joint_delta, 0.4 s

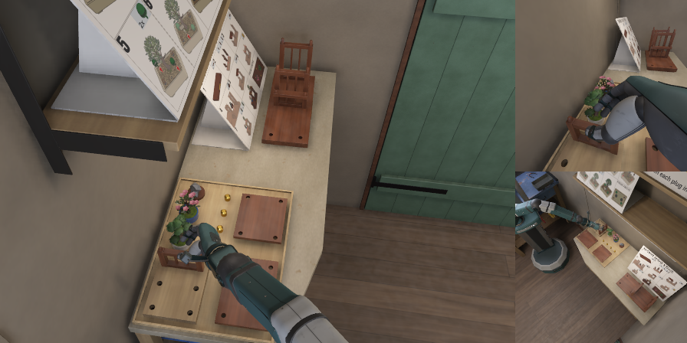R joints -54 60 63 2 58, 506 687 996, -14 68 -72, 98 21 0, 29, tips 16 25 125, 22 69 125, 4 68 125. Torso joints 684. Base. Camera 18 303 2010, 59 23 -77, 36 -93 0

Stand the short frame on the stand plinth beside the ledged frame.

R500521480498501500t500499499i500500500m500500500 B500500500
